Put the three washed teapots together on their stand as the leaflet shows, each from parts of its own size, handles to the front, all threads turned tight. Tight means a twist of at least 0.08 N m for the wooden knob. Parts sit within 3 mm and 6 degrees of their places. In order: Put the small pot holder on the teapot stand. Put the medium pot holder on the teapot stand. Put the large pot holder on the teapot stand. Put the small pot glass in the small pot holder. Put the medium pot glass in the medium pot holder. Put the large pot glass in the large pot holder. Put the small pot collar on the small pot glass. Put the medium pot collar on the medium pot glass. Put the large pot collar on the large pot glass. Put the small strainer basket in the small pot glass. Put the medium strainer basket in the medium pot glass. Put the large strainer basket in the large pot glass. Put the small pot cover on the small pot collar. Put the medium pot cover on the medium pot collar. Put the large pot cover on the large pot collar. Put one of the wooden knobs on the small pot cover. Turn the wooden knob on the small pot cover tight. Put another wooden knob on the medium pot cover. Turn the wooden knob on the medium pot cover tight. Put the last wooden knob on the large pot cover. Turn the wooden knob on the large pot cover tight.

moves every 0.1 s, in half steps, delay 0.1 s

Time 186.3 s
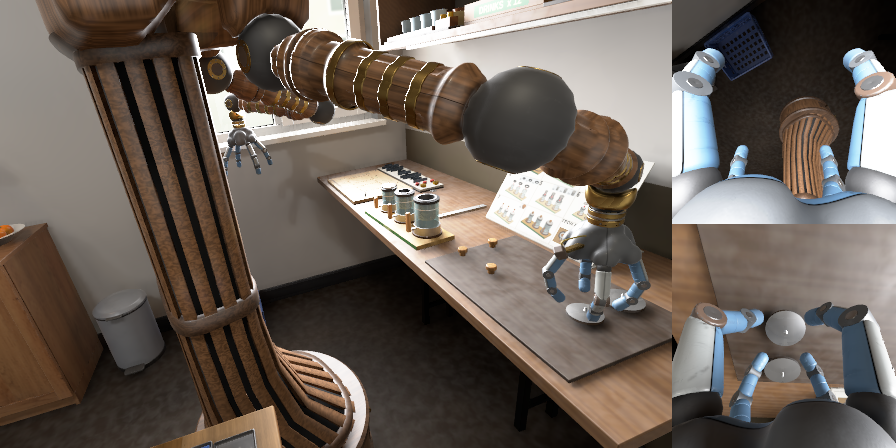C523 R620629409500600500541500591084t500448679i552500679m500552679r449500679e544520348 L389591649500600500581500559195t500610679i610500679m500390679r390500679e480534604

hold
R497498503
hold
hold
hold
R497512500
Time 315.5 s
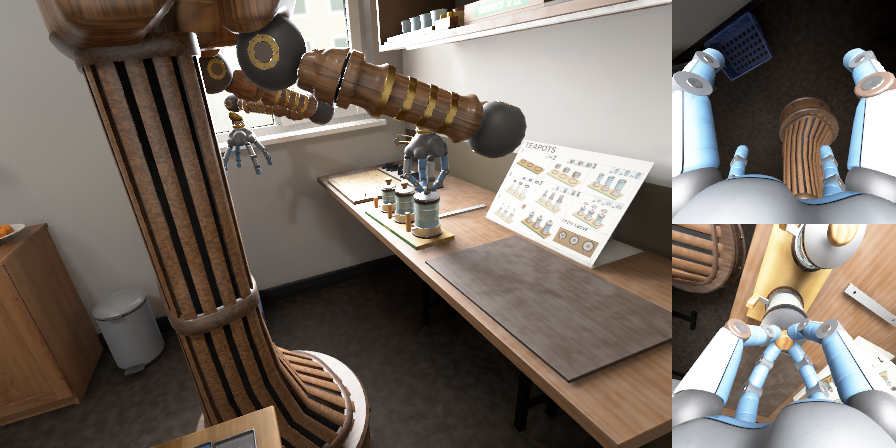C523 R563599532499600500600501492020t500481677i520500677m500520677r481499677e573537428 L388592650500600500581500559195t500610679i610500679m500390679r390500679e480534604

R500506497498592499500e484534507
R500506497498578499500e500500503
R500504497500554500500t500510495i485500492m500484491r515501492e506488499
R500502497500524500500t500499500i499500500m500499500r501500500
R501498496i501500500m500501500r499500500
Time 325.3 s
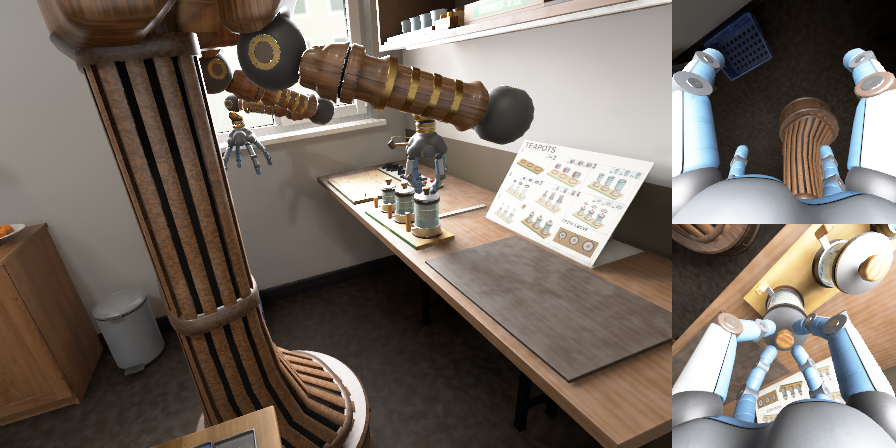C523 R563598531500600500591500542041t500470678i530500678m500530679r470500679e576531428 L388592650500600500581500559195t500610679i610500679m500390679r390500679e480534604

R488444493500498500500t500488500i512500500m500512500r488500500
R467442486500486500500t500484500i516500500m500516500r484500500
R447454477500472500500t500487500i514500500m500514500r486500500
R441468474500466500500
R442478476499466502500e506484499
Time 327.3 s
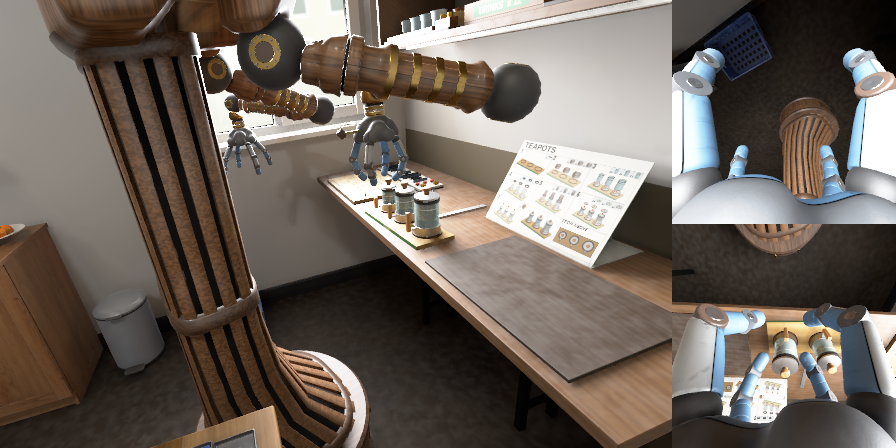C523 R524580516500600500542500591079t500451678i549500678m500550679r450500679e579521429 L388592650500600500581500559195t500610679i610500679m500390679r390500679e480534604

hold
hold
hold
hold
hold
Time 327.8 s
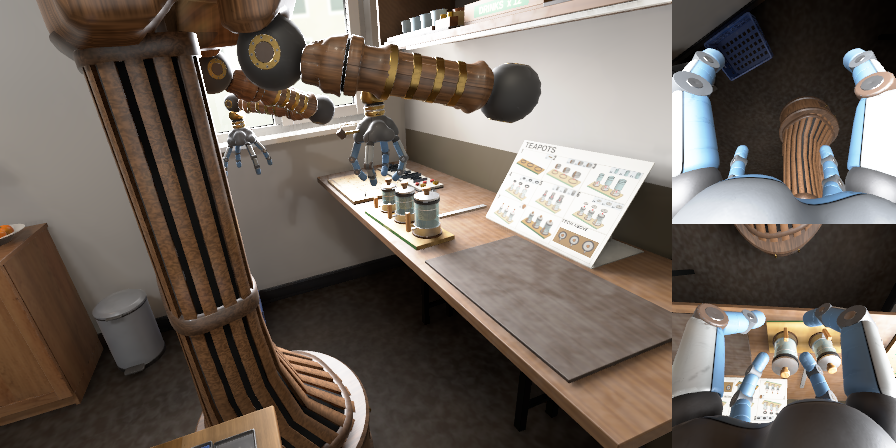C523 R524580516500600499542500591079t500451678i549500678m500550679r450500679e579521429 L388592650500600500581500559195t500610679i610500679m500390679r390500679e480534604

done
